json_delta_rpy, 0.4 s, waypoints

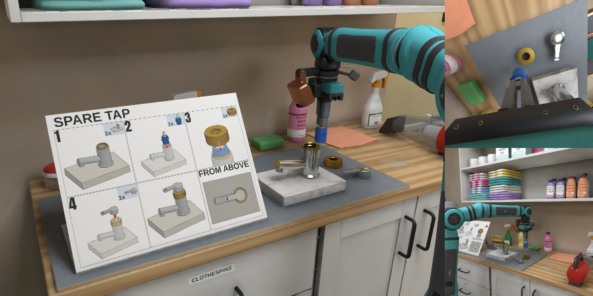R 652 -124 145, 0 0 -100, -100 3 0, 9. Base. Camera -275 599 486, 86 -37 -35, -40 -92 0

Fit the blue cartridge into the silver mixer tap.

{"arm": {"position": {"x": -67.4, "y": 65.1, "z": 47.1}, "rotation": {"roll": 0.0, "pitch": -0.2, "yaw": -50.5}, "grip": 0.00}, "base": {"forward": 0.0, "left": -0.2, "turn_left": 0.0}}
